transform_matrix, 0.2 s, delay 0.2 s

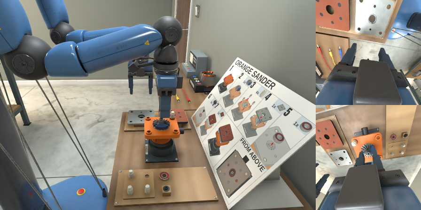R 507 -163 146, 0 0 -100, -5 -100 0, 26. L 445 89 102, -1 0 -100, -100 4 1, 68. Base. Camera 424 -671 443, 11 87 -47, 99 -11 2
right matrix: 0.999 -0.050 0.000 0.507 -0.050 -0.999 0.000 -0.163 0.000 0.000 -1.000 0.146; gripper: 0.026
left matrix: -0.044 -0.999 -0.008 0.445 -0.999 0.044 -0.001 0.089 0.001 0.008 -1.000 0.102; gripper: 0.068
base: 0.000 0.000 0.000

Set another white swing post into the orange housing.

right matrix: 0.999 -0.051 0.000 0.442 -0.051 -0.999 -0.002 -0.233 0.000 0.002 -1.000 0.143
left matrix: -0.044 -0.999 -0.008 0.445 -0.999 0.044 0.000 0.089 0.000 0.008 -1.000 0.103
